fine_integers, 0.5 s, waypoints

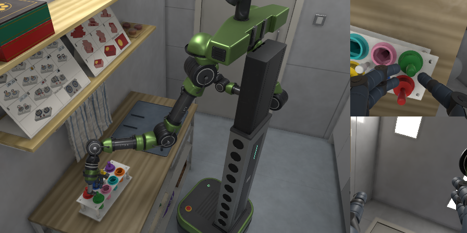R 304 -220 1352, 19 -1 98, -98 1 20, 126, tips 0 -75 146, 12 74 147, -12 74 147. L 323 709 944, -2 -2 -100, -42 91 0, 26, tips 0 22 146, 12 -21 147, -12 -21 146. Base. Camera -518 1155 2122, 48 -61 -63, -78 -63 1
30380,-22003,135186,1579,1499,15570,12610,0,-7490,14557,1152,7366,14673,-1152,7366,14673,32263,70923,94401,6750,-30408,154,2630,0,2233,14556,1152,-2093,14661,-1151,-2121,14614,0,0,0

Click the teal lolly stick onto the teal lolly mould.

30367,-22075,135158,1584,1484,15572,12610,0,-7483,14560,1151,7361,14675,-1152,7360,14675,33582,59964,96737,2741,-31094,230,2788,0,2301,14552,1151,-2175,14657,-1152,-2227,14611,-4,-6,0
